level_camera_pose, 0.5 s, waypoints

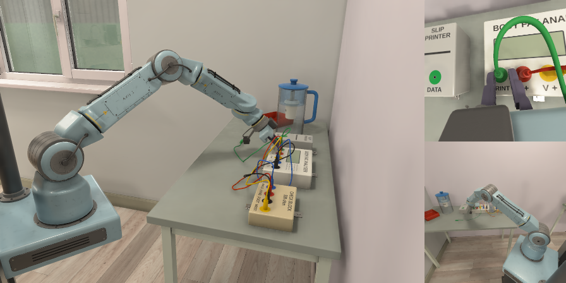R 250 415 1098, 70 71 -12, -17 1 -98, 21. Base. Camera 1268, 0 35 94, 100 0 0
R563604525570571488483501402021 B500500500

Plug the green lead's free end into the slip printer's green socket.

R545588531558581494463519409021
